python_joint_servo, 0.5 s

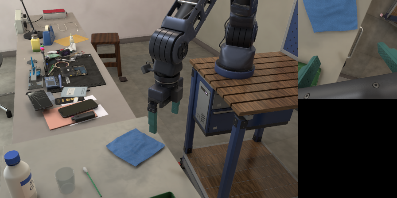R joints -52 34 -10 93 7 54 88, 687 455 989, 0 0 -100, -75 -66 0, 110. Camera 899 1084 1459, -21 -83 -52, -97 24 2
arm.servo_j([-0.900, 0.597, -0.178, 1.618, 0.126, 0.939, 1.533])
arm.gripper.move(0.110)

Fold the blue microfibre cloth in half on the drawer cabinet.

arm.servo_j([-0.884, 0.662, -0.201, 1.522, 0.148, 0.973, 1.600])
